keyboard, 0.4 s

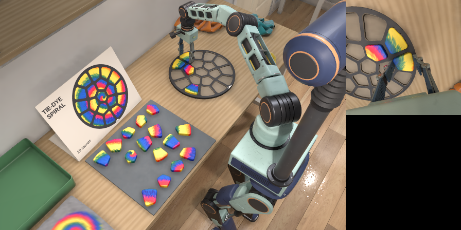R 73 1187 1281, 0 100 0, -67 0 74, 62. Base. Camera 1224, 0 80 60, 100 0 0

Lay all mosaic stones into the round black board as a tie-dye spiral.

> z16
